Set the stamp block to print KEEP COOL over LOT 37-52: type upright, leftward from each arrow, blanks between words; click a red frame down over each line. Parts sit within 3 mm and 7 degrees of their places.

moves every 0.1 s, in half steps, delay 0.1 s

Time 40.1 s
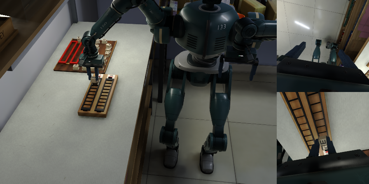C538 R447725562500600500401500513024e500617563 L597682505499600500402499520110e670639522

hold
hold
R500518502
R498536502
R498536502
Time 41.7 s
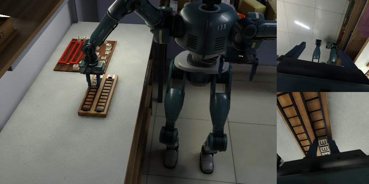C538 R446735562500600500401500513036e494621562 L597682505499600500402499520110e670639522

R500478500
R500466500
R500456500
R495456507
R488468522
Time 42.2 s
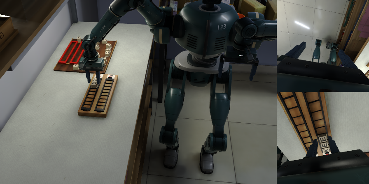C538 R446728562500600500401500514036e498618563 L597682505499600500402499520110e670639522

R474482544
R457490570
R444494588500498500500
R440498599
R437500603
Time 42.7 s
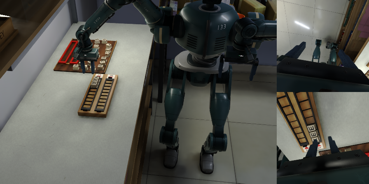C538 R437722576500600500401500513036e492616571 L597682505499600500402499520110e670639522

R437502603500498500500
R440508599
R443518596502498500500
R452534579
R466554555
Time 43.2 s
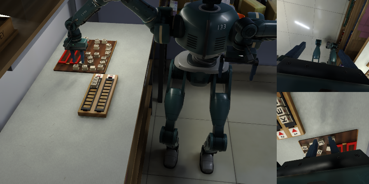C538 R421724602501600499401501511036e476621587 L597682505499600500402499520110e670639522

R480550531
R492526511
hold
hold
hold
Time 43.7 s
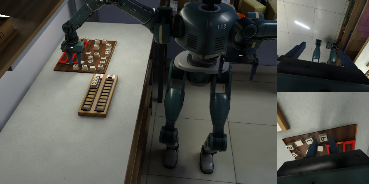C538 R416733610500600500401500511036e469627592 L597682505499600500402499520110e670639522

R498506500
R496512499
R498522500500502500500
R498526500
R500522500
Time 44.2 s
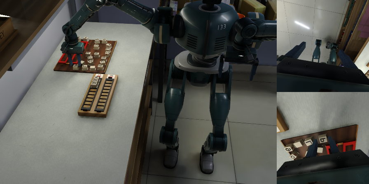C538 R415735610500600500401500512036e467629592 L597682505499600500402499520110e670639522

R500512500500500500476
hold
hold
hold
R500498500
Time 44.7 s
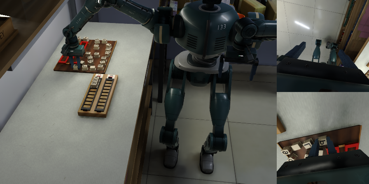C538 R415738610500600500401500512024e466631593 L597682505499600500402499520110e670639522

R500486500
R500472500
R500456500
R502448500500502500500
R506440491500514500500
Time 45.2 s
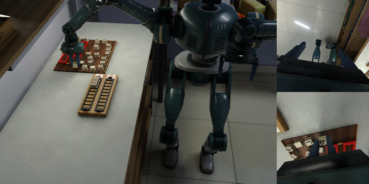C538 R415733610500600500401500512024e468628592 L597682505499600500402499520110e670639522

R509436481500530500500
R518448467500554500500
R525464452500578500500
R530482442498592500500
R531494438498598500500
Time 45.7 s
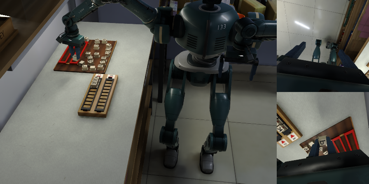C538 R419719603500600500413500549024e478622581 L597682505499600500402500520110e670639522

R533500439498600498500
R533500439498602498500
R533500439498602500500
R533500439500602500500
R533500439498602498500
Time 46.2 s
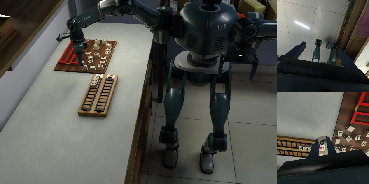C538 R428718587500600500486500599024e488627561 L597682505499600500402500520110e670639522

R533500439498600498500
R533500441498600500500
R533500439498602500500
R531500438498602498500e552532458
R531500440498600498500e551530464
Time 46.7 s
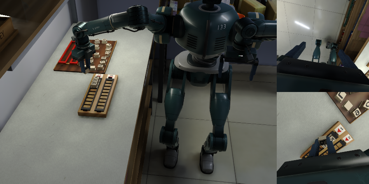C538 R437718571499600500571500570024e502637544 L597682505499600500402500520110e670639522

R530506442498598498500e548532468
R530512446500590498500e544534471
R523524459500568498500
R513530474498544500500
R506532489498522500500
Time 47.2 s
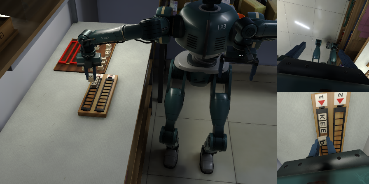C538 R445721557500600501600500497024e514645536 L597682505499600500402499520110e670639522

R503528496500508500500
R500516500
hold
hold
R497502504
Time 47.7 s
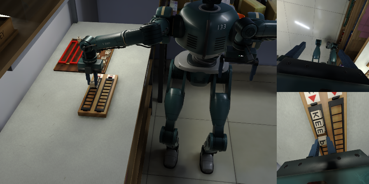C538 R446727556500600500599500486024e514649535 L597682505499600500402499520110e670639522

R497508506
R497520504
R498528502
R498526500
R500520500
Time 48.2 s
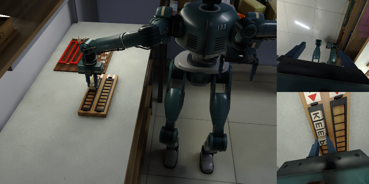C538 R445731556500600500599500486024e513651535 L597682505499600500402499520110e670639522

R502516500
R500514500
hold
hold
hold
R500504500500500502512
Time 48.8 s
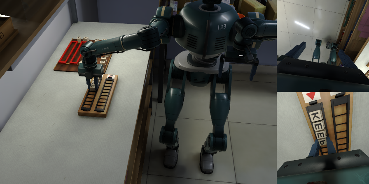C538 R445734556500600500599500486024e512653534 L597682505499600500402499520110e670639522

hold
hold
hold
R500490500
R500478500
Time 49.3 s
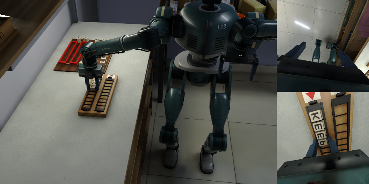C538 R445735556500600500599500486036e512653534 L597682505499600500402499520110e670639522

R500464500
R500456500
R496456510500496498500
R492466523500488500500
R483478548500474500500e473472518
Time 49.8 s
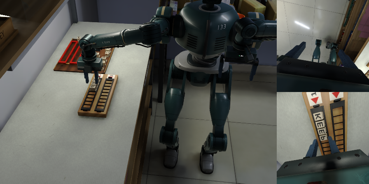C538 R445725558500600500599500489036e514649535 L597682505499600500402499520110e670639522

R473486574500458500500e448468527
R465492597500446500500e431470537
R461498607502440500500e423472545
R460500611502438500500
R460500611502438502500
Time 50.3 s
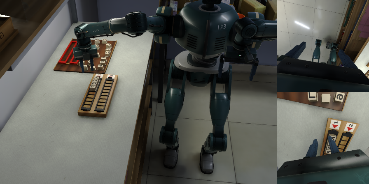C538 R436722580500600500595500532036e499641543 L597682505499600500402499520110e670639522

R460500611502438502500
R460500611502438502500
R461508607502438500500
R464518603502442500500
R469534586500452500500
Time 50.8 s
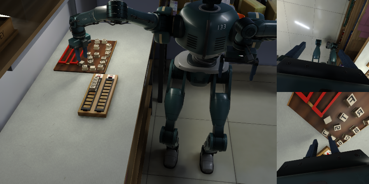C538 R426723609500600500563500578036e479636562 L597682505499600500402499520110e670639522

R477552559500466500500
R488550532502480502500
R496524513502492502500
R500504502
hold
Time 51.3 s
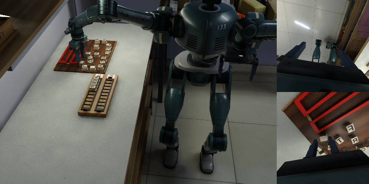C538 R422732620500600500544500590036e468639574 L597682505499600500402499520110e670639522

hold
hold
R502508500
R504516501
R502524500
R502528500
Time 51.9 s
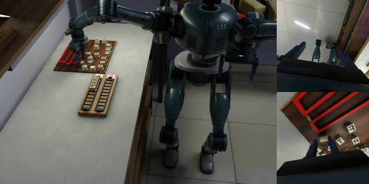C538 R422734620500600500545500590036e467640574 L597682505499600500402499520110e670639522

R500522500
R500512500500500500476
hold
R500502500
hold
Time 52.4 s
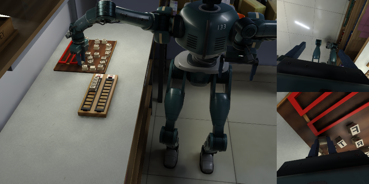C538 R422738620500600500544500590026e466642575 L597682505499600500402499520110e670639522

R500498500
R500488500
R500472500
R500456500
R502446498500496500500
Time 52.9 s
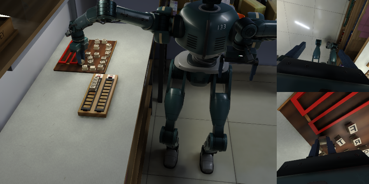C538 R422734620500600500545500590024e467641575 L597682505499600500402499520110e670639522

R507440483500486500500
R511438463500472500500
R520448432500448500500
R529464406500428500500
R534482388502416500500e570458461
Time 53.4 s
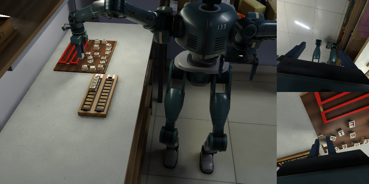C538 R425720610499600500517500599024e476632569 L597682505499600500402500520110e670639522

R537494381502410500500
R538500379500406500500
R538500379500406500500
R538498379500408500500
R537500381500408500500
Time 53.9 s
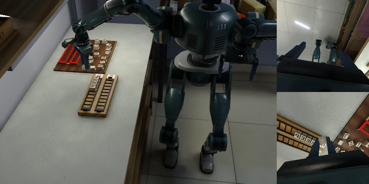C538 R435719578499600501437499578024e495623559 L597682505500600500402500520110e670639522

R535506384500412500500
R531512394498418498500
R524522419498438500500
R515532448498460500500
R508534477500482500500
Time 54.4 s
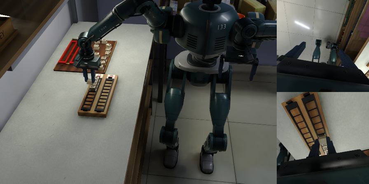C538 R444722552500600500402500519024e504622555 L597682505499600500402500520110e670639522

R501528494
R500516500
hold
hold
hold
R500516498500500500500
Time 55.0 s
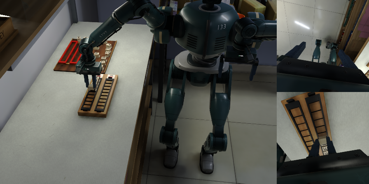C538 R444727550500600500401500514024e503624554 L597682505499600500402499520110e670639522

R499532496500498500500
R498532498
R500522498
R500516500
R500512500
